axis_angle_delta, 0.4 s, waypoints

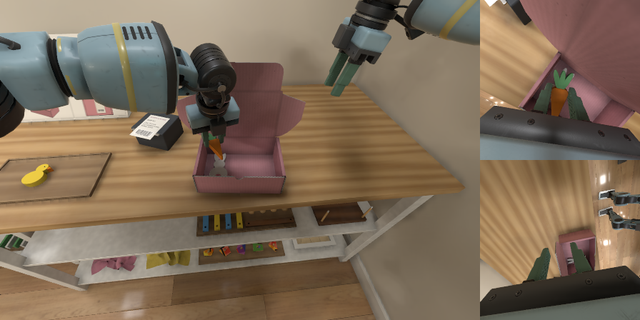R 641 -221 253, 0 18 -98, -100 1 0, 40. L 601 71 119, 23 11 -97, 39 -92 -1, 31. Base. Head 0 47. Camera 202 0 468, 68 0 -73, 0 -100 0

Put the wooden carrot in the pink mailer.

right position: 0.0 0.0 0.0
left position: 0.3 -10.5 -0.3; rotation: -0.03 0.01 -1.00 18.1; gripper: 1.7
base: 0.0 0.0 0.0
head: -0.1 -0.1
